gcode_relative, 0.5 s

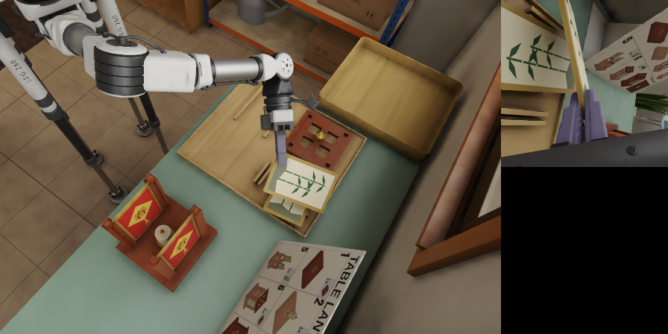R 807 245 137, 70 -44 -57, 48 -30 82, 4. Base. Camera 1050 -83 875, -33 31 -89, 62 78 4

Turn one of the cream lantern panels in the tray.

G91 G1 X5.4 Y-33.2 Z22.1 A10.8 B10.9 C15.9 S0.2
